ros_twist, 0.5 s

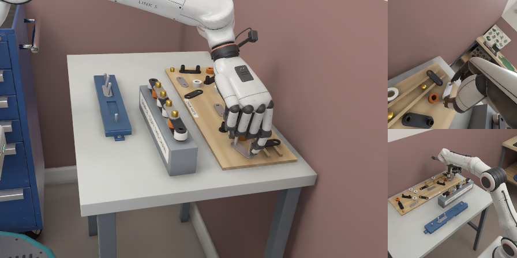R 755 -192 891, 0 0 -100, 30 -95 0, 32, tips 21 30 176, 21 105 178, 9 61 93, -14 58 83, -30 58 76. Base. Camera 373 -928 1392, 28 81 -51, 96 -28 8

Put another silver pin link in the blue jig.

twist: {linear: {x: -0.042, y: 0.038, z: 0.077}, angular: {x: 0.00, y: 0.00, z: -0.04}}
gripper: {position: 0.018}
thumb: {thumb_x: 0.000, thumb_y: 0.000, thumb_z: 0.000}
index: {index_x: 0.000, index_y: 0.000, index_z: 0.000}
middle: {middle_x: 0.000, middle_y: 0.005, middle_z: -0.006}
ring: {ring_x: 0.000, ring_y: 0.004, ring_z: -0.005}
little: {little_x: -0.002, little_y: 0.003, little_z: -0.008}
cmd_vel: {linear: {x: 0.000, y: 0.000}, angular: {z: 0.000}}
